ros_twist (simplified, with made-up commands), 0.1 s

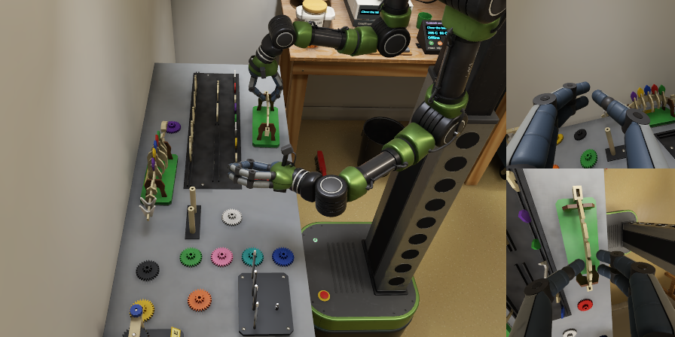R 409 -174 1000, -20 0 -98, -98 4 20, 16, tips 0 -17 145, 12 16 147, -12 16 147. L 524 282 1128, 99 -6 12, -1 -94 -34, 3, tips 0 11 146, 12 -10 147, -12 -10 147. Base. Camera 549 1067 1945, -6 -69 -72, -100 4 5

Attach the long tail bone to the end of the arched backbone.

right_twist: {linear: {x: 0.000, y: 0.000, z: 0.000}, angular: {x: 0.00, y: 0.00, z: 0.00}}
right_gripper: {position: 0.016}
right_thumb: {thumb_x: 0.000, thumb_y: 0.000, thumb_z: 0.000}
right_index: {index_x: 0.000, index_y: 0.000, index_z: 0.000}
right_middle: {middle_x: 0.000, middle_y: 0.000, middle_z: 0.000}
left_twist: {linear: {x: 0.000, y: 0.000, z: 0.000}, angular: {x: 0.00, y: 0.00, z: 0.00}}
left_gripper: {position: 0.003}
left_thumb: {thumb_x: 0.000, thumb_y: 0.000, thumb_z: 0.000}
left_index: {index_x: 0.000, index_y: 0.000, index_z: 0.000}
left_middle: {middle_x: 0.000, middle_y: 0.000, middle_z: 0.000}
cmd_vel: {linear: {x: 0.000, y: 0.000}, angular: {z: 0.00}}
